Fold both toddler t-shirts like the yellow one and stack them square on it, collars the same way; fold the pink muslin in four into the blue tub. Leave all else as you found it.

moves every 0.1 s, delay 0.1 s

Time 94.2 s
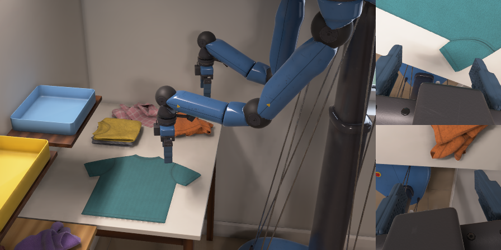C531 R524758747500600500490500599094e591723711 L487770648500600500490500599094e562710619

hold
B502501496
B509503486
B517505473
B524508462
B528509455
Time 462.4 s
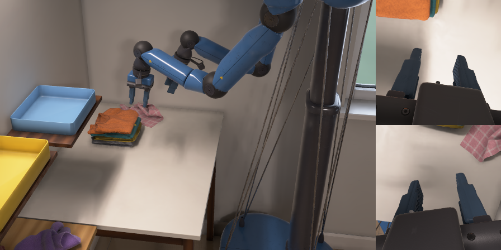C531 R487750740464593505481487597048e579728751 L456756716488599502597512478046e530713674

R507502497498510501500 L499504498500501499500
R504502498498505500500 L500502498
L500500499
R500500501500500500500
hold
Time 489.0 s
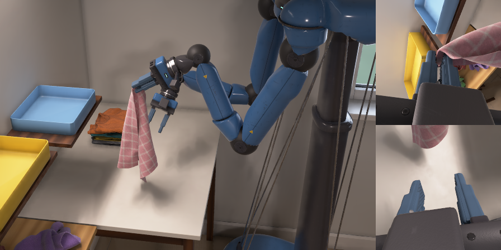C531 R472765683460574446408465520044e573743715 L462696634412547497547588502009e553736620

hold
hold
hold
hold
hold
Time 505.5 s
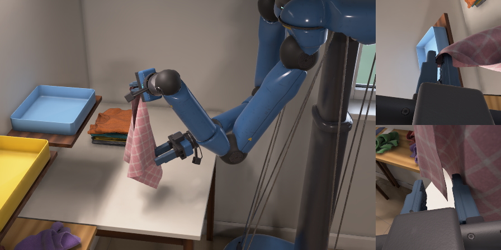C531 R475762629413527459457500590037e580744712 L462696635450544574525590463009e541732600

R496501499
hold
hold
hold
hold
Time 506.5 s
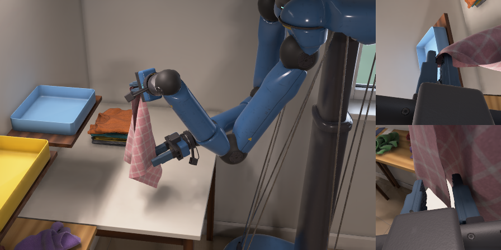C531 R473763629413527459457500590037e579744711 L462696635450544574525590463009e541732600

hold
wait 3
R501499500500500500487
hold
R500500500
hold
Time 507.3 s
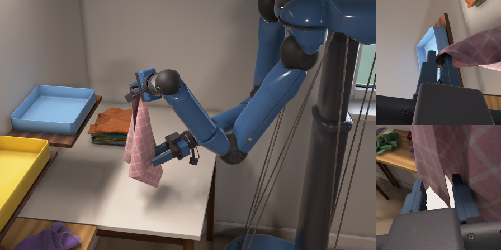C531 R473762629413527459457500590037e579744711 L462696635450544574525590463009e541732600

hold
hold
R500499500500500500488
hold
hold
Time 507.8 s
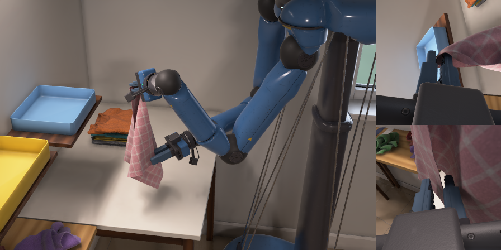C531 R473762629413527459457500590012e579744711 L462696635450544574525590463009e541732600

hold
hold
hold
hold
hold
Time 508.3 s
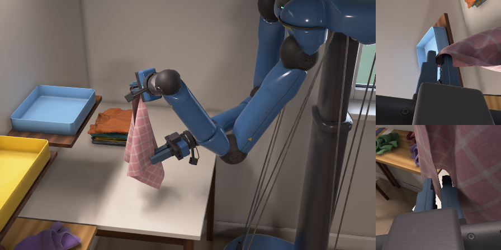C531 R473762629413527459457500590012e579744711 L462696635450544574525590463009e541732600

R501500501500500500488
hold
R500500500
hold
hold
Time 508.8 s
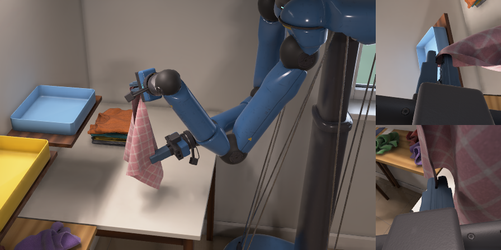C531 R473763629413527459457500590002e579744711 L462696635450544574525590463009e541732600

hold
hold
hold
hold
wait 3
R505496503503499500500 L501500499500497500500
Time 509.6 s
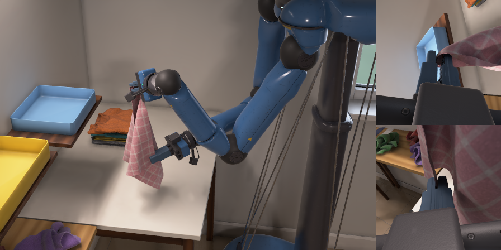C531 R473763629413527459457500590002e579744711 L462696635450544574525590463009e541732600

R509492506506498500500 L501500499500495499500
R512488509509497501500 L501501498500492499500
R513486512511497501500 L501502497499490500500
R512485514511497501500 L502503497499489500500
R509485515512497502500 L502504497500489499500
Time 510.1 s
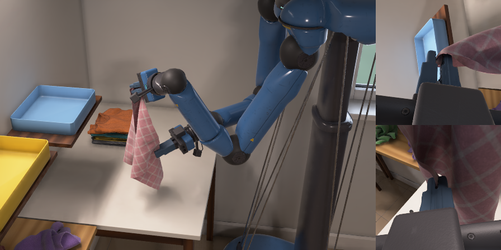C531 R478758633415532459453488588002e582744715 L462696634442545568529589466009e544733601

R506484516512497502500 L501504497500489499500
R505485517512497501500 L501505496499489499500
R504484518512497501500 L501506496499489500500
R503484519512497501500 L502506495499489500500
R502484521513496502500 L503506495499489499500
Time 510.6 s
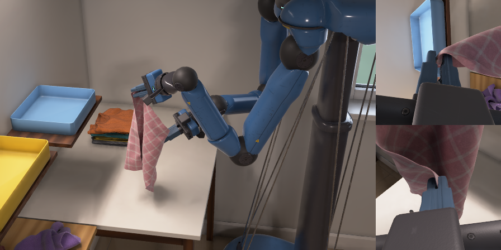C531 R482749642416539462449467579002e587744719 L463699632429546553537589472009e551737604

R499483523514494503500 L502507495500488498500
R494483525514494503500 L502508494500487498500
R490483528514494503500 L502510493499487498500
R486482529515493503500 L502511493499487498500
R484482530516493502500 L503511493499486498500
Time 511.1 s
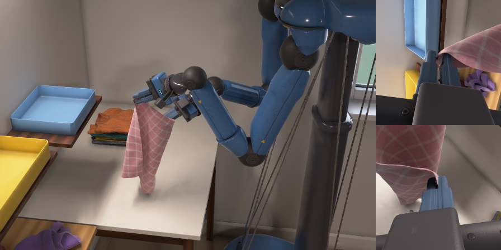C531 R480740655418545464443446562002e589744719 L464703629420549535545587481009e558739608

R482483529515494503500 L503511493499486499500
R482484527515494503500 L503512494499487499500
R482486523515494503500 L503511495499487498500
R483488519514494503500 L503510495500487498500
R483490516513494503500 L503510496500488498500
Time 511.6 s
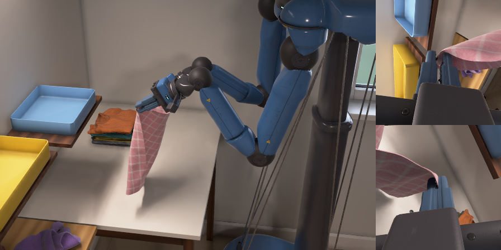C531 R469730671420551467440427533002e578744713 L466710625415552510552585494009e566742611

R484491513511494502500 L504510497500490499500
R485492512510495502500 L504509498500490499500
R485492512510495503500 L503508498500490499500
R485492511510495503500 L503508498500491499500
R484492510510495502500 L503509498500491499500
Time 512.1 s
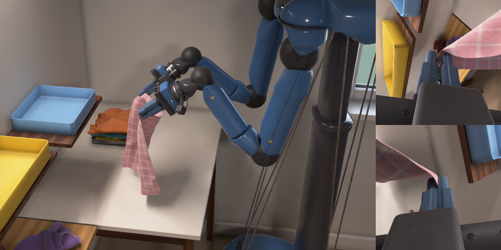C531 R461726678421553469441420513002e569743712 L468715623416554495554584504009e569742612

R484494509510494502500 L503509499500490499500
R485494508509494503500 L503508499500490499500
R484495508509495503500 L504507499500490499500
R485496506510495502500 L504507500500490499500
R487498504508496502500 L503506501500492500500
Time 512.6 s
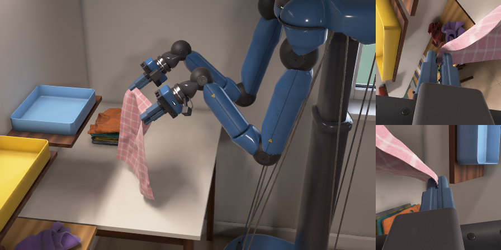C531 R452723683422555471445417491002e559741711 L469720623419555479554583514009e571742613

R491499502506497502500 L502504500500494500500
R496499501
hold
hold
hold
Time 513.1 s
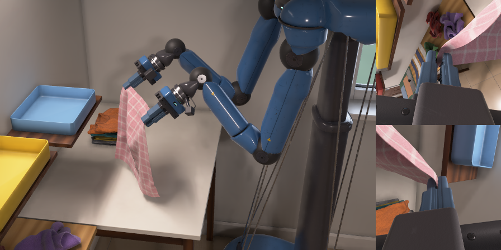C531 R448722684422556472447417481002e555740710 L470722623422556472552583519009e571742614

R500500500
hold
hold
R500499500500499500500 L500500500
hold
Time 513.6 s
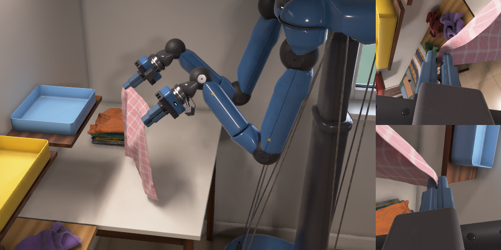C531 R448722684422556472447417481002e555740710 L470722623422556472552583519009e571742614

hold
hold
hold
hold
hold
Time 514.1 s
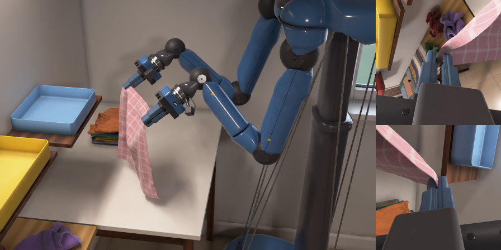C531 R448722684422556472448417481002e555740711 L470722623422556472552583519009e571742614

hold
hold
hold
hold
hold
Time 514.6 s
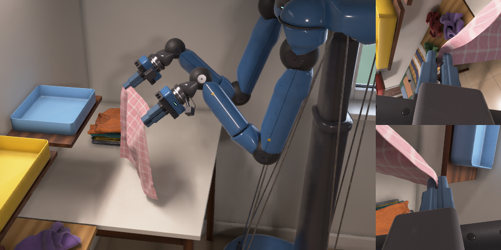C531 R448722684422556472448417481002e555740711 L470722623422556472552583519009e571742614

hold
hold
hold
R496501499 L497500498
R491501499 L493501495
R488503499 L489503493
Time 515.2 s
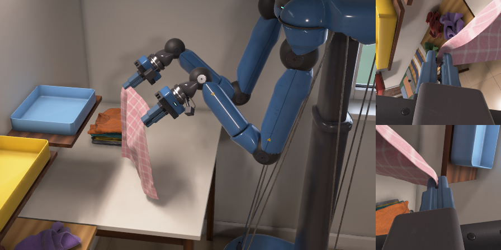C531 R447722684422556472448417481002e554739711 L470722622422556472552583519009e570742614

R487505499 L488506492
R489507500 L491507493
R492508500 L494508495500500499500
R497510500501500499500 L498511498
R500513500501500498500 L501513500501500498500
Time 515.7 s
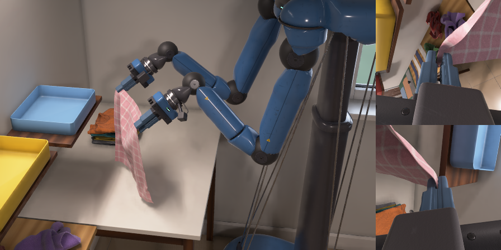C531 R441726684422556472447417481002e552738710 L464726619422556472553583519009e570742613

R502516501501500497500 L502516500501500497500
R503519501501500497500 L503519500501500497500
R505519502501500496500 L504519502501500496500
R507518502502500496500 L507518503501500496500
R511518504502500496500 L511518504502500496500
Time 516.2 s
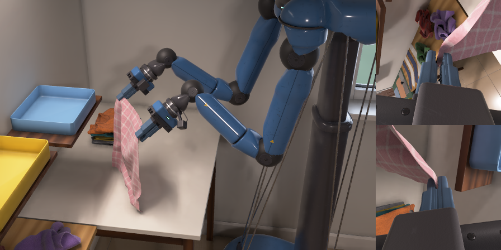C531 R442735684425561473443421479002e554739711 L465735619425561473557579520009e572743612

R514517505501500495500 L514517505502500495500
R517516506501500495500 L517516506502500495500
R518517506502500495500 L518517506502500496500
R517518506502500495500 L518517506502500495500
R517517506502500495500 L518517506502500494500
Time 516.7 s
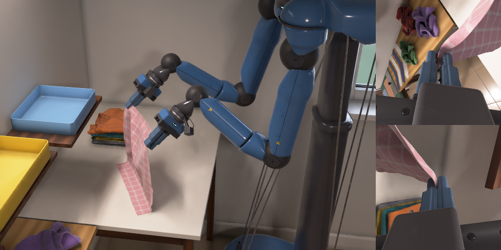C531 R450745687431568475436427477002e561741712 L473745622431568475564574523009e579744610

R519518507502500494500 L518518507502500494500
R520518507502500494500 L519518507502500494500
R521517507502499494500 L521518507502500494500
R521517507502499494500 L522517508502500494500
R522518507502500494500 L522517507502500494500
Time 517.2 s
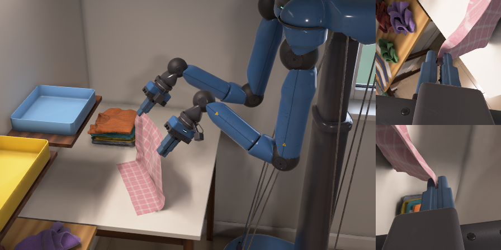C531 R460755691439576477429435474002e569743713 L484755626439576478571565526009e585744608

R522518508503500494500 L521517507502500494500
R521517508503500494500 L521517508502500494500
R521517508502500494500 L521517508502500494500
R521517508502500494500 L521517507502500494500
R521516507502500494500 L521517508502500494500
